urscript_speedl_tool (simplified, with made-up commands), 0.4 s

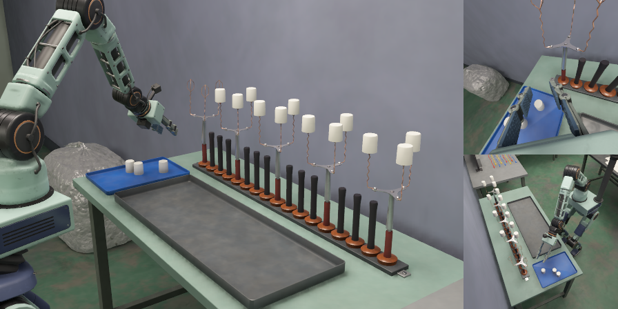R -236 525 1844, 30 61 74, 93 0 -37, 46. Base. Camera 696, -1 32 95, 100 2 0

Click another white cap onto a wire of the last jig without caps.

speedl(in_tool([-0.106, -0.067, 0.118, 0.05, 0.03, -0.05]), a=5)
rq_move(171)
set_base([0.000, 0.000, 0.000])
